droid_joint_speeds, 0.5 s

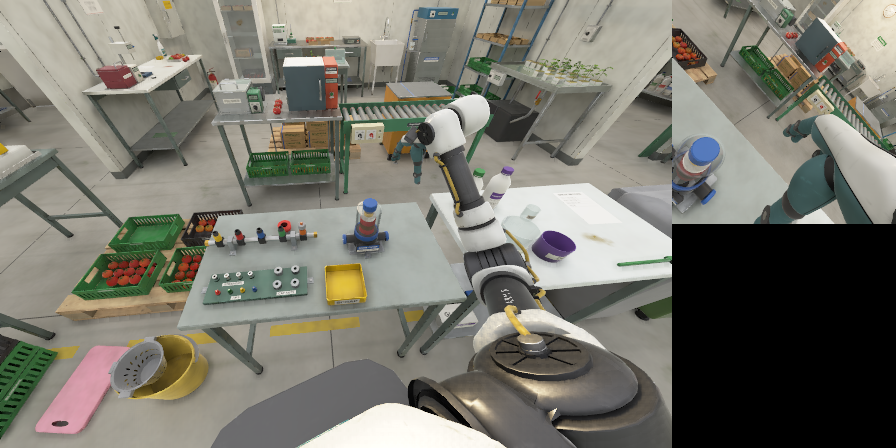R joints 35 45 103 42 -93 8, 527 -447 320, 9 -4 -100, 100 -2 9, 96, tips 15 -12 123, 23 106 124, 6 106 125, -10 40 66, -22 39 60. Torso joints 462. Base. Head -22 46. Camera 66 -36 685, 64 -26 -72, -38 -93 0

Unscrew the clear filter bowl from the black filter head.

[0.21, -0.38, -0.11, -0.15, -0.28, -0.24, 0.00, 0.000, 0.000, 0.000, 0.000, 0.000, 0.000, 0.000, 0.000, 0.000, 0.000, 0.000, 0.000, 0.000, 0.000, 0.000, 0.000, 0.000, 0.000, 0.000, 0.00, 0.00]
